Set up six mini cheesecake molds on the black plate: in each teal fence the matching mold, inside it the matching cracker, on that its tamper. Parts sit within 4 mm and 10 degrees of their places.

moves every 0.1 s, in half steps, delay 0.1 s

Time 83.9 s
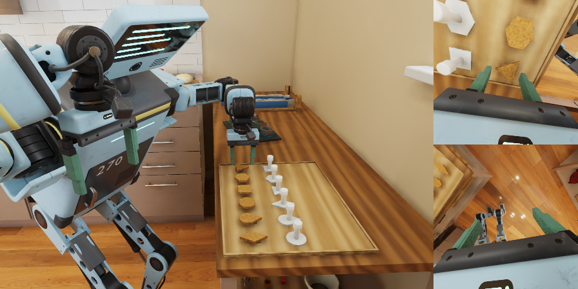C523 R447569368501600500450500414110e387544330 L519633496500600500400500500060e508580573

L500514500
L500504500
hold
L500500500500500500497
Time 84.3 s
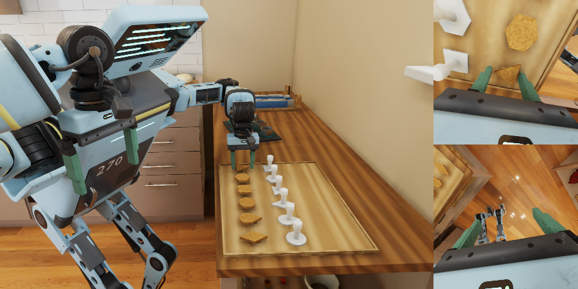C523 R447569368501600500450500414110e387544330 L519636496500600500400500500057e508581573

L500500500500500500496
hold
L500500500500500500497
hold
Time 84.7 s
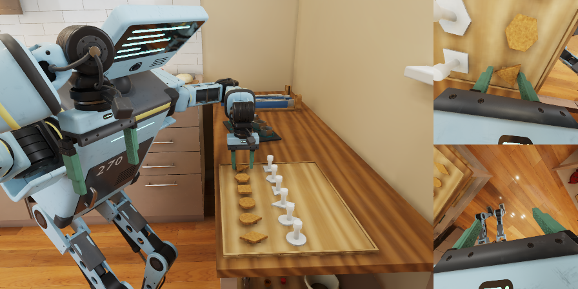C523 R447569368501600500450500414110e387544330 L519636496500600500400500500050e508581573

L500500500500500500497
hold
L500500500500500500497
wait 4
L500486500500500500496
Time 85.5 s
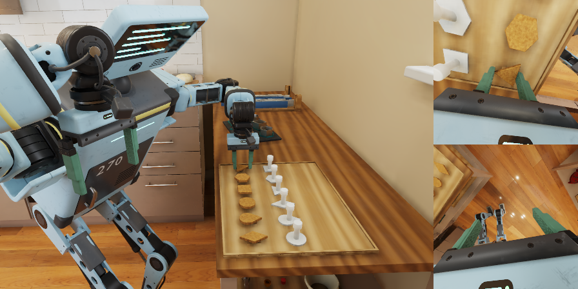C523 R447569368501600500450500414110e387544330 L519636496500600500400500500046e508581573

L500466500500500500509
L500438506
L502416516
L503412540500498500500
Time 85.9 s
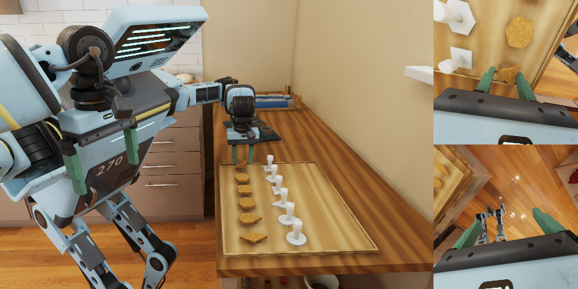C523 R447569368501600500450500414110e387544330 L519629497500600500400500500046e508580573

L503422563
L507448588500496500500
L509474604501494502509
L505492612501494502500e395482567
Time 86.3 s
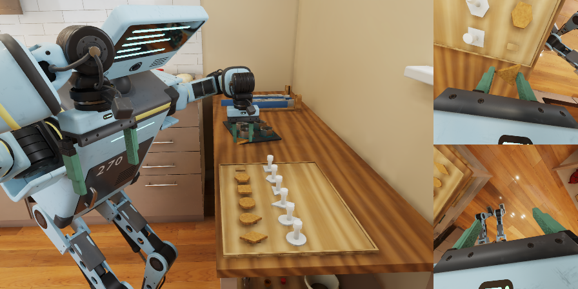C523 R447569368501600500450501414110e387544330 L520612513500600500400500497046e492572586

L503498613502494499500e393484555
L502500613502494499500e392488547
L500500614502494499500e399490533
L500500614500494500500e406494524
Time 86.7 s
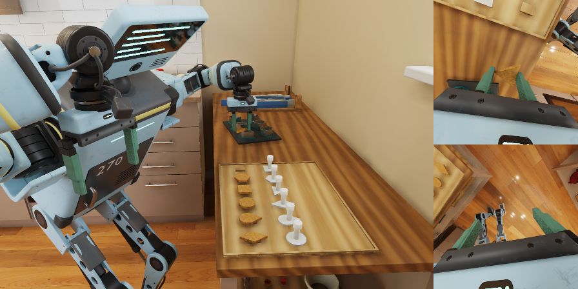C523 R447569368501600500450501414110e387544330 L520612537500600500400500493046e469570597

L500500614500494500500e414494517
L500500614502494499500e425494510
L497500613503494501500e434494507
L497500613503494501500e448500503
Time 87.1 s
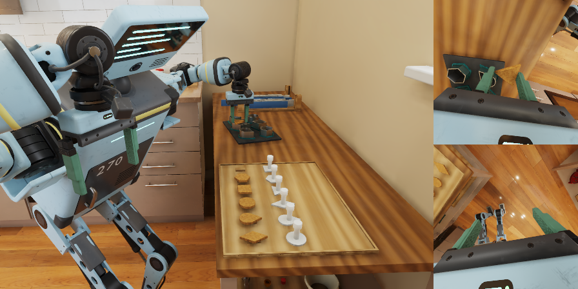C523 R447569368501600500450501414110e387544330 L520611559500600499401500489046e455569599

L497500613502494499500e453500501
L497500613502494499500e461498500
L496500611501494502500e472500500
L496500611500494500500e485500500
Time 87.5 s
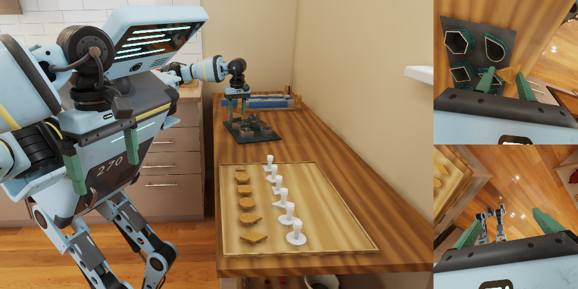C523 R447569368501600500450500414110e387544330 L520612583500600500401500485046e445568599

L497500613502494499500e491498499
L497502613e504498500
L496506611503496501500e513500501
L498510604e515502500
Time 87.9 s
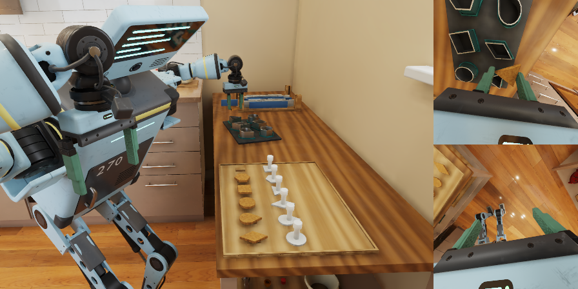C523 R447569368501600500450501414110e387544330 L519612607500600499402500481046e443568599

L500514592
L500514566
L499510537
L501508514
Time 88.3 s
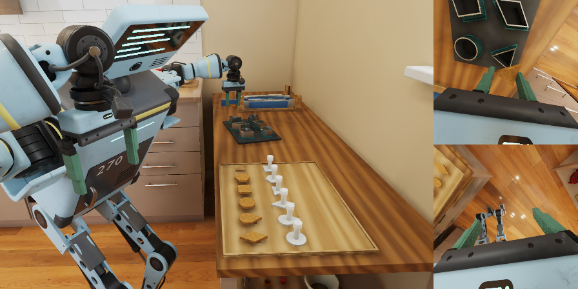C523 R447569369501600500450500414110e387544330 L519614627500600499402500480046e447568599

L502508506
L503506501
L502504499
hold
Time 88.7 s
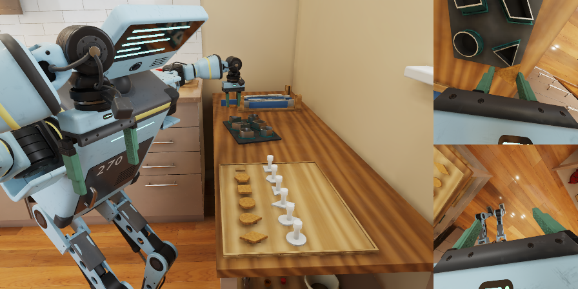C523 R447569368501600500450500414110e387544330 L519616629500600500402500480046e448569599

hold
L500500500
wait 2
L505508490
L511516479
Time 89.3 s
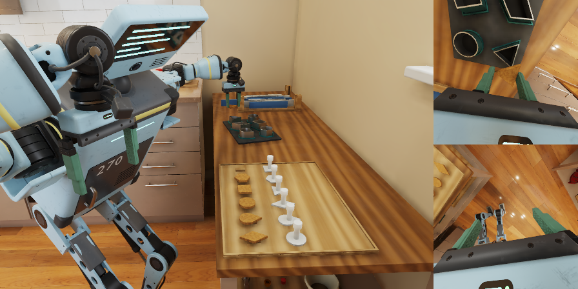C523 R447569368501600500450500414110e387544330 L519617628500600500402500480046e448569599

L515530473500502500500
L515540473e500516500
L510540483
L504534494
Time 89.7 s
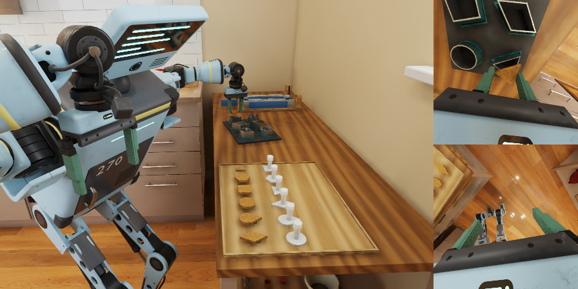C523 R447569368501600500450500414110e387544330 L522623623500600500402500480046e448570600

L500526500
L500516500500502500500
L500508500
hold
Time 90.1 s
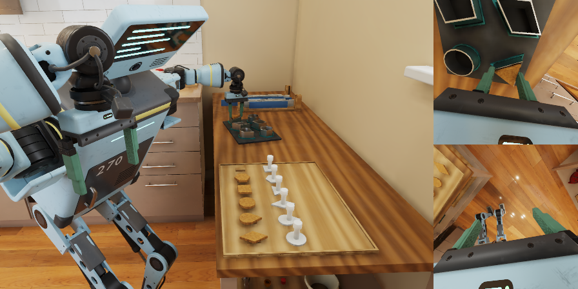C523 R447569368501600500450500414110e387544330 L522628623500600500402500481046e448572600

hold
hold
L500500500500500500510
L500500500500500500509
hold
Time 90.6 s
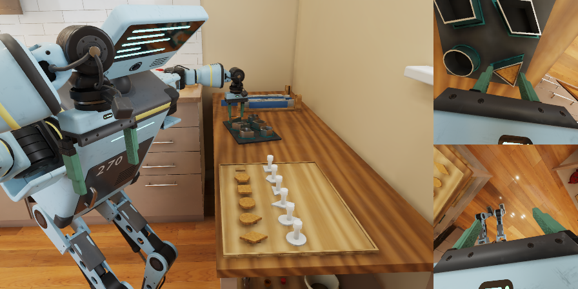C523 R447569368501600500450500414110e387544330 L522628623500600500402500481056e448572600

hold
hold
hold
L499486498
L500470494
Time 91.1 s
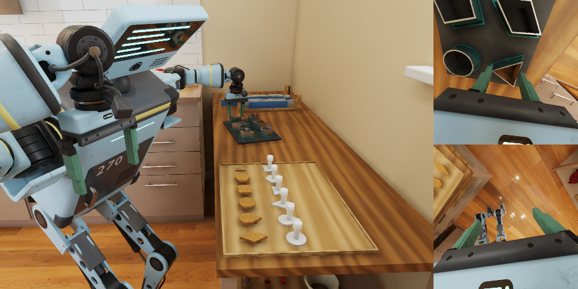C523 R447569368501600500450500414110e387544330 L522628623500600500402500481055e448572600

L499450477e491492499
L501436454500498500500e491490499
L501444426e487490499
L501460405500496500510e491490499
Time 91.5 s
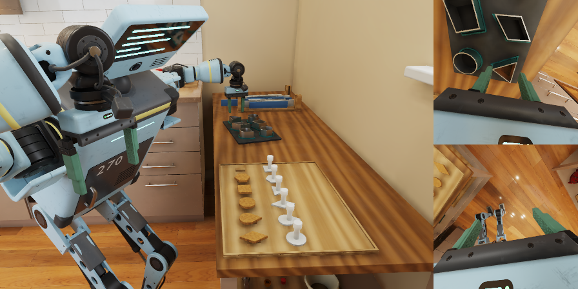C523 R447569369501600500450500414110e387544330 L522618618500600500402500481055e447570600

L502478396500494500500e496494500
L502490392498492501500
L502498390497492499500e504502500
L501500388497492499500e515506500
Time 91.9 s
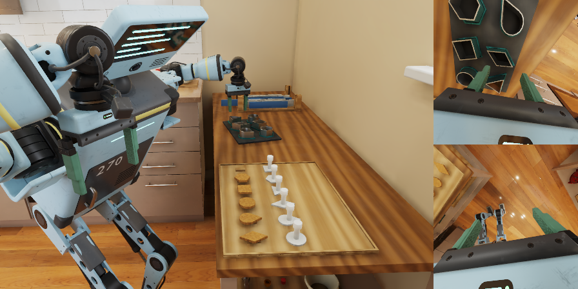C523 R447569368501600500450500414110e387544330 L522613596500600501403500477065e446568599

L501500388498490501500e526506501
L501502388498490501500
L501502388498490501500
L502500390498490501500
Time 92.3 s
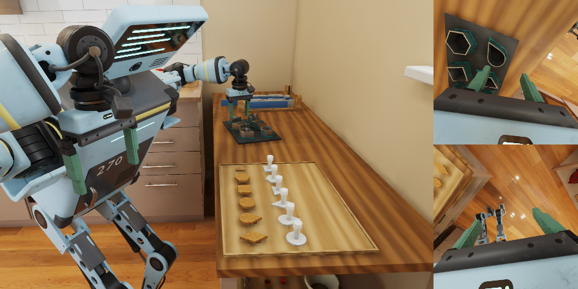C523 R447569368501600500450500414110e387544330 L522612572500600501405500470065e450569599

L502500390497492499500e560506494
L502500390497492499500e569512490
L499500389498490501500
L499500389500490500500
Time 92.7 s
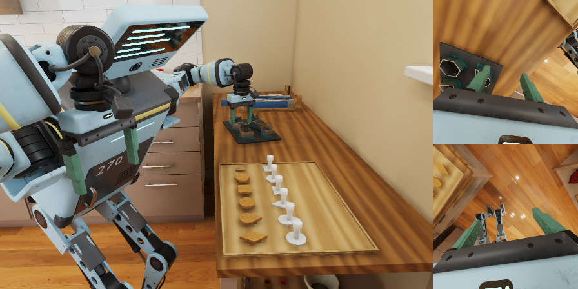C523 R447569369501600500450500414110e387544330 L522612546500600500407500463065e468570597

L499500389500490500500
L497502389498490501500
L497502389498490501500
L495500390498490501500
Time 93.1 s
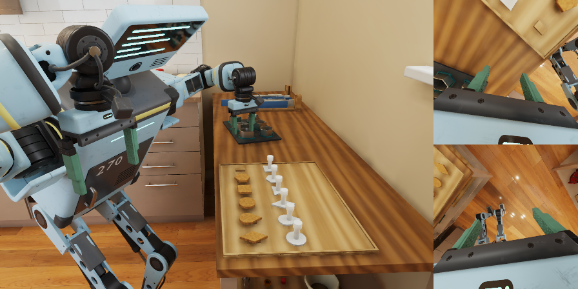C523 R447569368501600500450500414110e387544330 L521612525500600500410500457065e484571591

L494500391499492498500
L489502390499492498500
L485510392498494501500e586514412
L485522396498496501500
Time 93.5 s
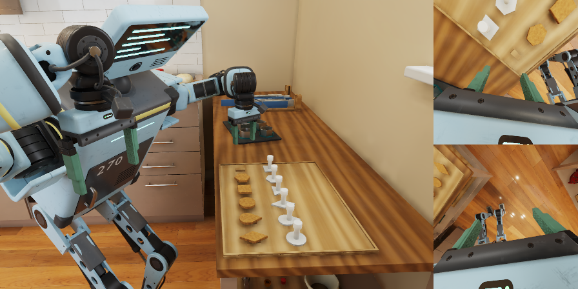C523 R447569368501600500450500414110e387544330 L520613501500600500413501451065e506576575

L486536411
L488546425
L493538449
L496524474
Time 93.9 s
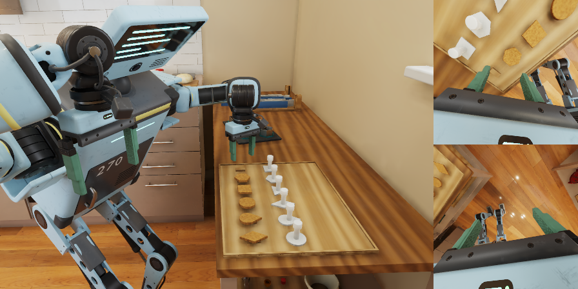C523 R447569368501600500450500414110e387544330 L517620481500600500414500450065e520580557

L498512490
L499506496
L499502498500500500500
L500500500
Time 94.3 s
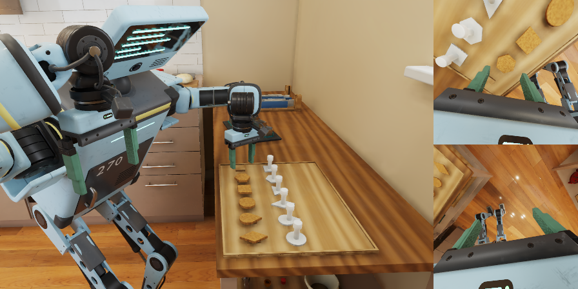C523 R447569369501600500450500414110e387544330 L516623478500600500414500449065e521582554

hold
hold
L502512499500500500497
L501526497500500500496
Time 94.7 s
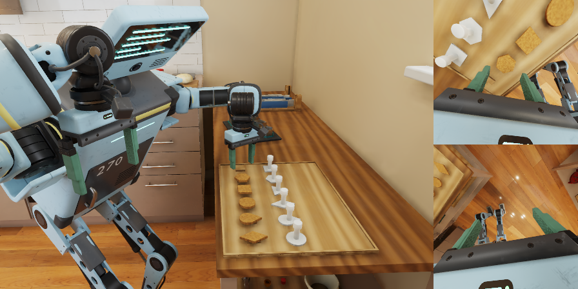C523 R447569368501600500450500414110e387544330 L516623478500600500414500449065e521582554

L501544497500502500500
L500554500500504500500
L500546500
L500530500500500500497
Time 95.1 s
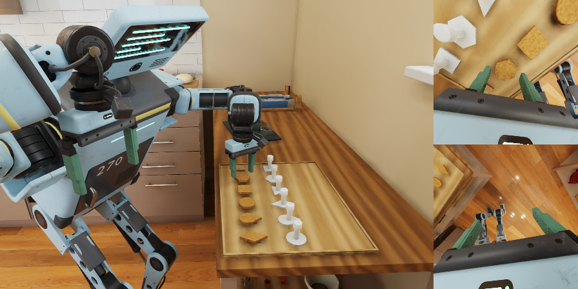C523 R447569368501600500450500414110e387544330 L517634477500600500413500451061e521586554

L500514500
hold
L500500500
L500500500500500500497
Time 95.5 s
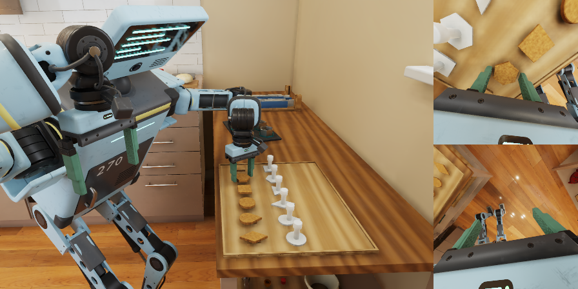C523 R447569368501600500450500414110e387544330 L517636477500600500413500451058e520587554

hold
L500500500500500500497
hold
L500500500500500500497
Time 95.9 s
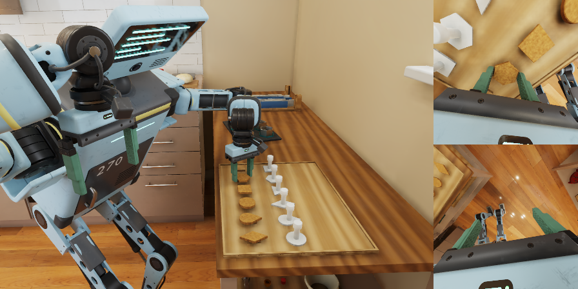C523 R447569368501600500450500414110e387544330 L517636477500600500413500451052e520587554

hold
L500500500500500500497
hold
hold
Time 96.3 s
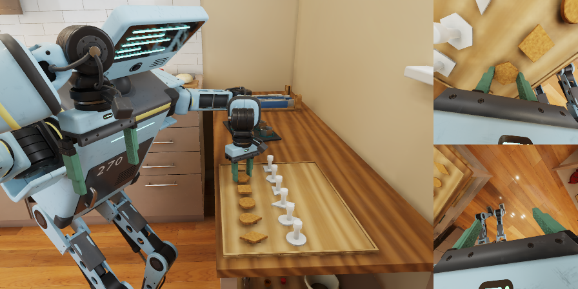C523 R447569368501600500450500414110e387544330 L517636477500600500413500451047e520587554

hold
L500484500e502486499
L501466502
L504440509
L509420522
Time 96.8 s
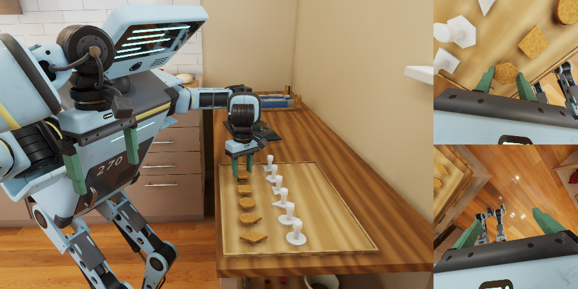C523 R447569368501600500450500414110e387544330 L517631478500600500413500451047e521585554

L516414547500496500500
L524426572500492500500
L530450592500490500500
L533470601500488500500
